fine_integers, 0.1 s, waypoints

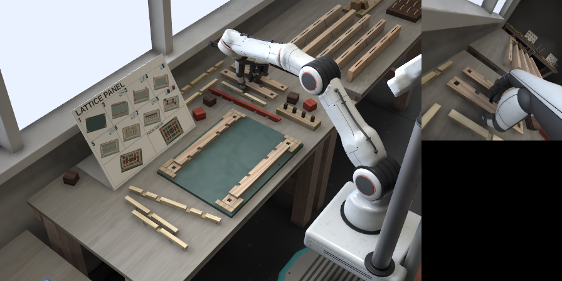R 740 -276 13, -1 -1 -100, -4 -100 1, 38, tips 22 37 177, 34 96 178, 9 96 178, -14 57 94, -30 56 84. Base. Camera -272 1230 1318, 47 -58 -67, -78 -62 0
73988,-27575,1317,31273,-664,-75,3752,2187,3714,17669,3373,9567,17808,928,9625,17750,-1376,5705,9407,-3003,5567,8432,0,0,0

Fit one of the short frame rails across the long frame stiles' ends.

73983,-27525,1222,31254,-721,12,2991,2085,4034,17670,3373,9067,17808,924,9315,17839,-1380,5707,9368,-3024,5598,8396,-3,-90,3
